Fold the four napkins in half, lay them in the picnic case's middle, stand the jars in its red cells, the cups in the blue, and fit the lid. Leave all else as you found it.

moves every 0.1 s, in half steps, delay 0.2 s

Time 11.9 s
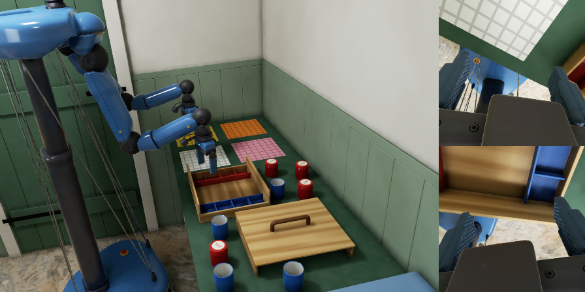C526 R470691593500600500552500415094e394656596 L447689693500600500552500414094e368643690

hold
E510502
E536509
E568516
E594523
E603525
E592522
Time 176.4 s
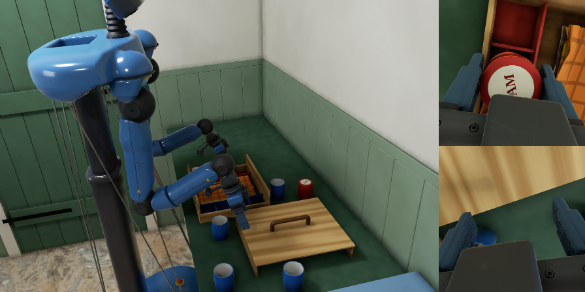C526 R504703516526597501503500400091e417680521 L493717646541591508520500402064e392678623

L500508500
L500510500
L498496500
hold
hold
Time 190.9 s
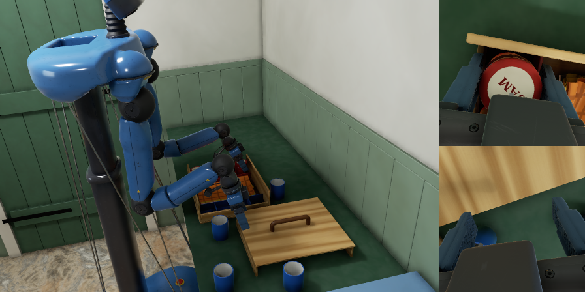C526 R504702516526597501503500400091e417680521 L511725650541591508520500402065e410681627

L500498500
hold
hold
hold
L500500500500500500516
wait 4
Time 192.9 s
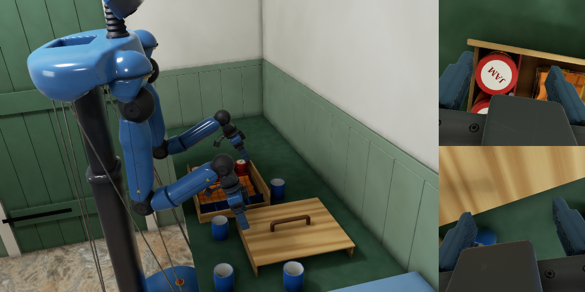C526 R504702516526597501503500400091e417680521 L515706643540591508519500402086e419681628

L554498434497514508500
L554498434499516508500
L552500434499514508500
L550500431499514508500
L548506431499512508500
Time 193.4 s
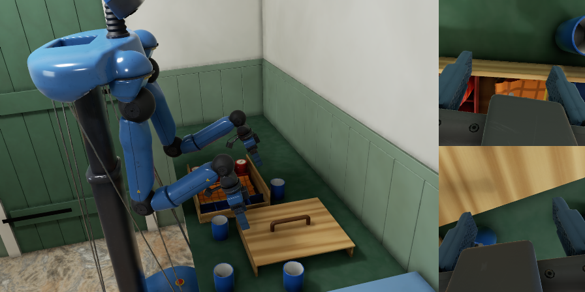C526 R504703516526597501503500400091e417680521 L530704624534594504508501400089e437678626

L548512431499512508500
L546522435497512508500
L544532439497510506500
L534550454500506502500
L522564468
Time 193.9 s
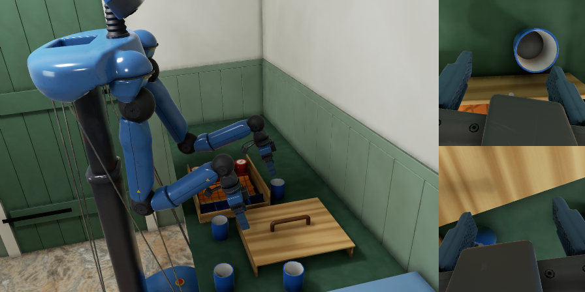C526 R504703516526597501503500400091e417680521 L543709606526597499496500400089e453672620

L512566485
L502558496
L498546502
L498532504
L500516502
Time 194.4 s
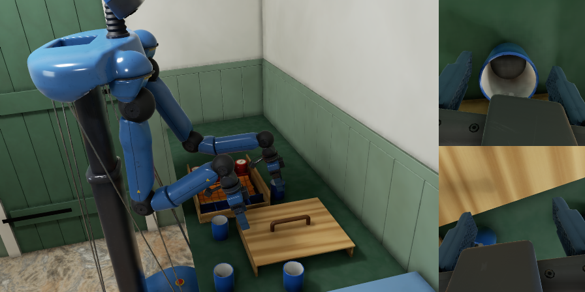C526 R504703516526597501503500400091e417680521 L547725599525597499495501400089e454671618

L500504500
hold
hold
L500500502500500500496
hold
L500498500
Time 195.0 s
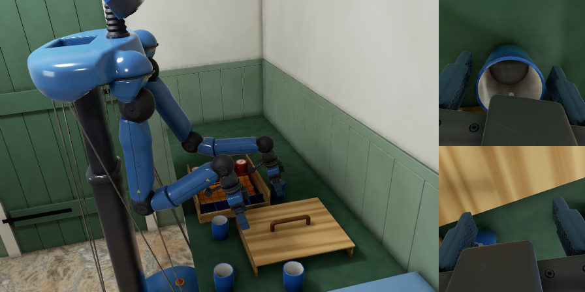C526 R504703516526597501503500400091e417680521 L547728600526597499495500400089e454671618

hold
L498500500500500500496
L498500500
L500500500500500500496
hold
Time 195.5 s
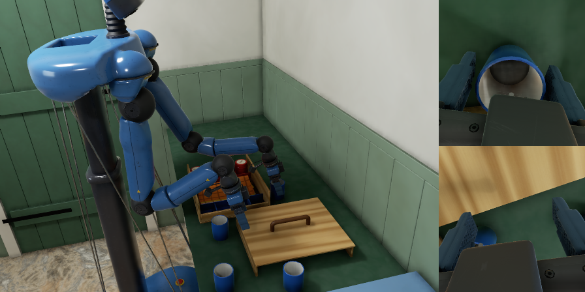C526 R504703516526597501503500400091e417680521 L547728600526597499495500400082e454671618

L500498500500500500496
hold
L500500500500500500496
hold
L500500500500500500496
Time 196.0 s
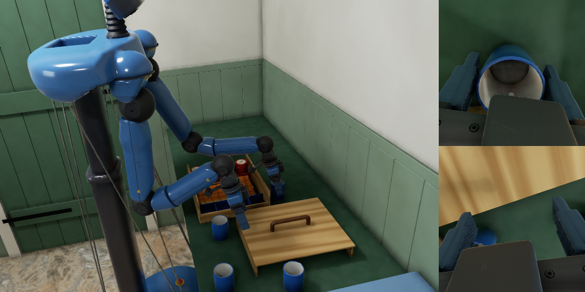C526 R504703516526597501503500400091e417680521 L547728600526597499495500400070e454671618

hold
L498500500500500500496
hold
L500500500500500500496
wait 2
L500488500
L502474500500502500505
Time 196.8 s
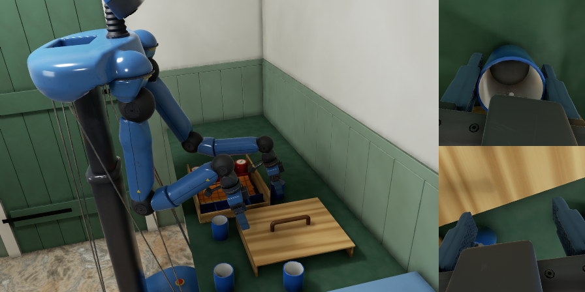C526 R504703516526597501503500400091e417680521 L547728600526597499495500400067e454671618

L502458498
L502444498
L500432496500498500500
L497422494500496500500
L491418489500492500500
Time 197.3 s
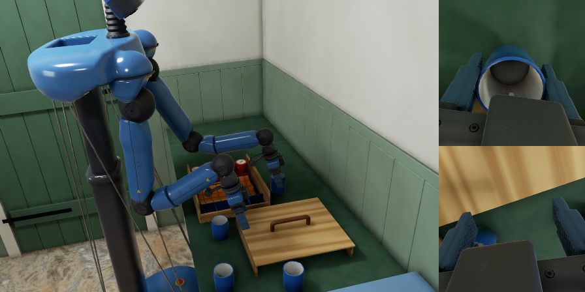C526 R504703516526597501503500400091e417680521 L548715599526597499494500400067e455670618

L484424484500488502500
L465442472500484502500
L446464459500482500500
L435482456500482500500
L432492458500484500500
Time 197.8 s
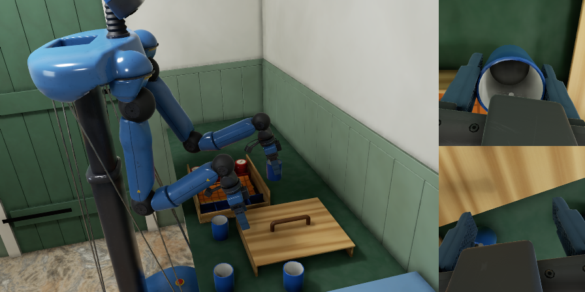C526 R504703516526597501503500400091e417680521 L542699594525597501505500400067e456670616

L440502465500486500500
L449508474500488502500
L462508481500492502500
L475508487500496500500
L485512494500498500500
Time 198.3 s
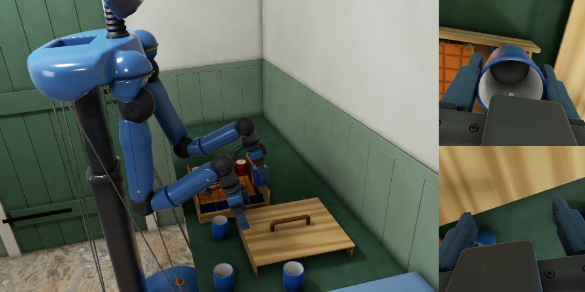C526 R504702516526597501503500400091e417680521 L525698584525597505519500402067e444674613

L494516499
L500524500
L500532500
L500536500
L500536500
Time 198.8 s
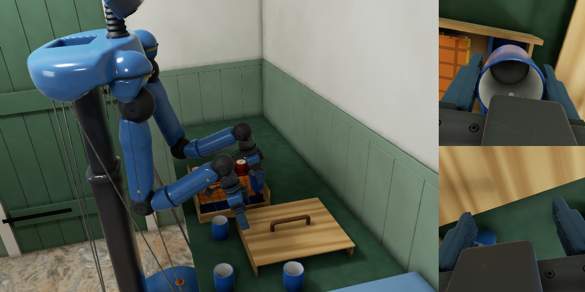C526 R504703516526597501503500400091e417680521 L523704583525597505520500402067e441675614

L500534500
L500532500
L500528500
L500520500
hold
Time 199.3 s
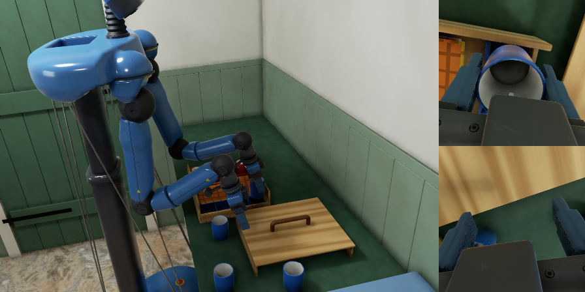C526 R504703516526597501503500400091e417680521 L523714583525597505520500402067e439676615

L500500500
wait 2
L500500500
L502504500500498500500
L502506500
L500508500
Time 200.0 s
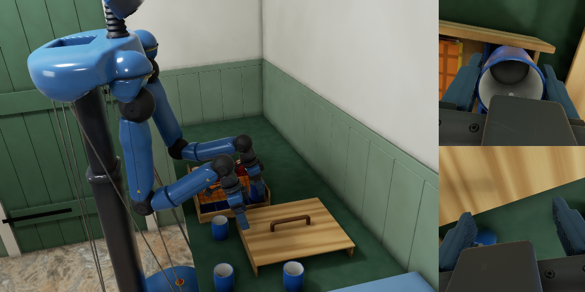C526 R504703516526597501503500400091e417680521 L523716583525597505520500402067e439676615

L500510500
L500510500
L498510500
L498510500
L500510500
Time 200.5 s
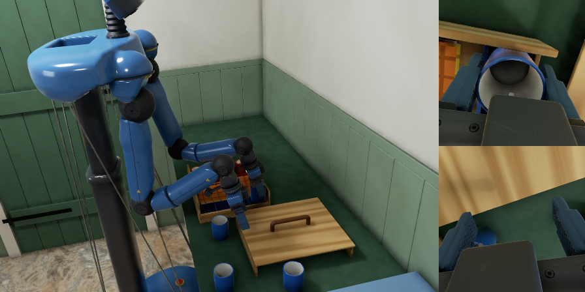C526 R504703516526597501503500400091e417680521 L524718583525597505521500402067e439676615

L500510500
L500510500
L500510500
L500510500
L498510500
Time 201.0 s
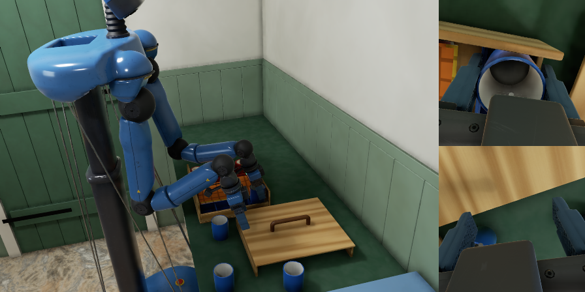C526 R504703516526597501503500400091e417680521 L524722583525597505521500402067e438677615

L498510502
L500510502
L500510500
L500508500
L500510500
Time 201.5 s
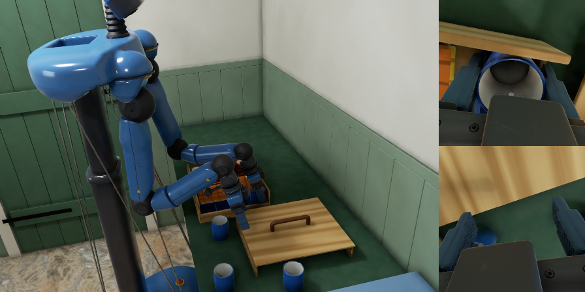C526 R504703516526597501503500400091e417680521 L524725584525597505521500402067e438677616

L500508500
L500498500
hold
L500500500
hold
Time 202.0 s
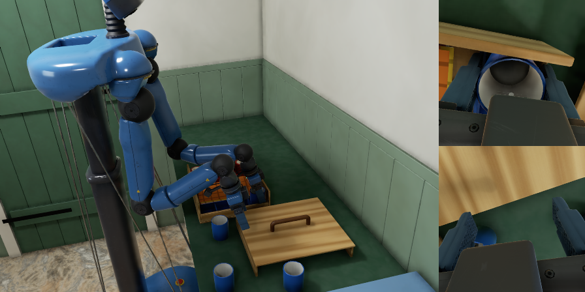C526 R504703516526597501503500400091e417680521 L524726584525597505521500402067e438677616

hold
hold
L500500500500500500513
hold
hold
